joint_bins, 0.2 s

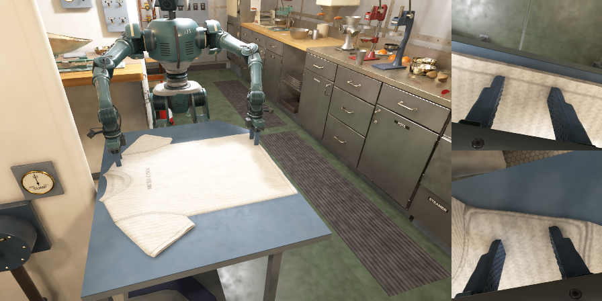R joints 79 28 -112 37 -73 67 -84, 602 -343 837, 0 0 -100, -100 -1 0, 50. L joints 84 25 -119 46 -70 63 -71, 600 274 843, 0 0 -100, 100 1 0, 50. Torso joints 444. Base. Camera 1674 -175 1490, -82 23 -52, 28 96 0

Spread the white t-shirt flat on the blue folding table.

127 128 128 128 128 127 128 117 127 127 128 126 128 127 127 117 128 128 128 128
